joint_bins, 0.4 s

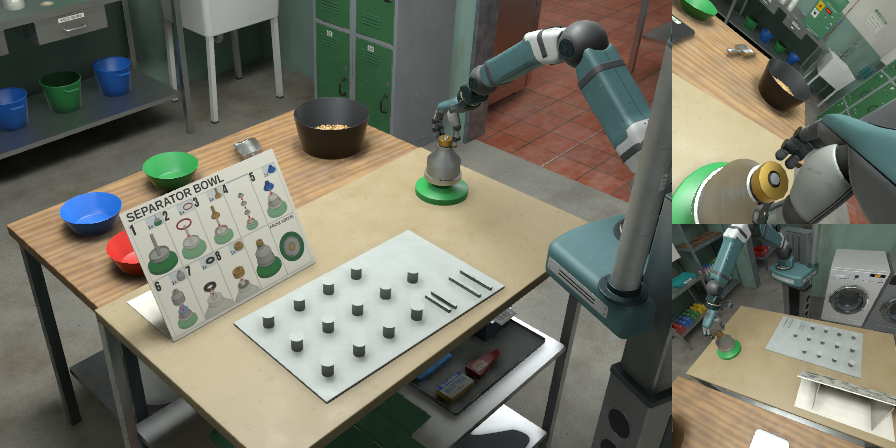R joints -4 45 83 15 0, 740 65 171, 0 0 -100, 100 7 0, 54, tips 16 11 125, 24 81 126, 6 81 125. Torso joints 755. Base. Camera -883 1122 1158, 76 -34 -55, -41 -91 0

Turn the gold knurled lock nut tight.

127 136 113 135 128 140 128 128 128 128 128 128 128 128 128 128 128 128 128
